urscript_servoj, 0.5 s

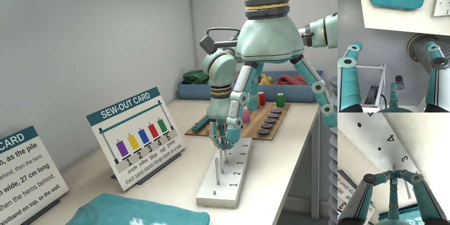R joints 82 34 -86 99 -132 109 122, 509 -156 83, 0 0 -100, 4 100 0, 3, tips 0 -8 146, 8 5 146, -9 5 146. L joints 115 42 -99 74 -120 129 -104, 554 319 321, 0 0 -100, 0 -100 0, 142, tips 0 82 147, 71 -41 147, -71 -41 147. Torso joints 326. Camera 753 822 506, -9 -95 -29, -99 12 -11
servoj([1.4277, 0.5910, -1.5091, 1.7193, -2.3028, 1.9010, 2.1223]) # right
rq_move(250) # right
set_thumb([0.000, -0.008, 0.146]) # right
set_index([0.008, 0.005, 0.146]) # right
set_middle([-0.009, 0.005, 0.146]) # right
servoj([2.0147, 0.7325, -1.7308, 1.2924, -2.0989, 2.2469, -1.8112]) # left
rq_move(0) # left
set_thumb([0.000, 0.082, 0.147]) # left
set_index([0.071, -0.041, 0.147]) # left
set_middle([-0.071, -0.041, 0.147]) # left
set_torso([0.326])

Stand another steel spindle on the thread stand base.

servoj([1.4648, 0.5975, -1.5036, 1.7313, -2.2841, 1.9316, 2.1126]) # right
rq_move(243) # right
set_thumb([0.000, -0.011, 0.146]) # right
set_index([0.011, 0.006, 0.146]) # right
set_middle([-0.012, 0.006, 0.146]) # right
